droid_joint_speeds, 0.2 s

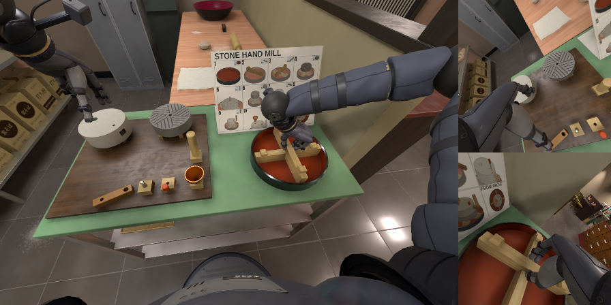R joints 112 37 -128 110 -97 96 -23, 482 -274 75, 1 -1 -100, 4 -100 1, 23, tips 16 27 124, 23 64 126, 6 64 125, -10 43 56, -22 42 51. L joints 112 58 -87 106 -92 96 -123, 501 271 276, -26 -4 -97, -95 -16 26, 96, tips 15 12 123, 23 -106 124, 6 -106 125, -10 -40 66, -21 -39 60. Torso joints 622. Base. Head -7 52. Camera 126 -9 527, 62 -7 -78, -12 -99 0

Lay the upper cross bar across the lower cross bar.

[0.06, 0.04, 0.05, -0.03, 0.08, 0.02, -0.10, 0.86, 0.000, 0.044, -0.008, 0.000, -0.038, -0.008, 0.000, -0.028, -0.005, 0.001, -0.014, 0.045, 0.003, -0.015, 0.041, -0.01, -0.01, 0.00, -0.02, 0.00, 0.00, 0.00, 0.00, 0.000, 0.000, 0.000, 0.000, 0.000, 0.000, 0.000, 0.000, 0.000, 0.000, 0.000, 0.000, 0.000, 0.000, 0.000, 0.000, 0.000, 0.000, 0.00, 0.00, 0.00]
